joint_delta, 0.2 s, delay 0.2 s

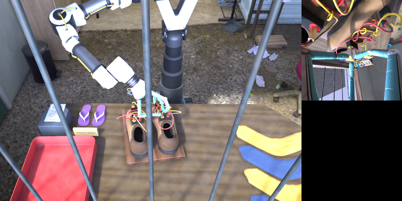R joints 73 69 -93 104 -72 34 88, 553 -147 947, 35 61 -71, -44 78 45, 20, tips 0 -16 168, 14 8 168, -14 8 168. Torso joints 401. Base. Camera 1298 -304 1835, -69 8 -72, 14 99 -2

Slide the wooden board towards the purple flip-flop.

R518537517526514533499499i500500499m500500499 B500500500
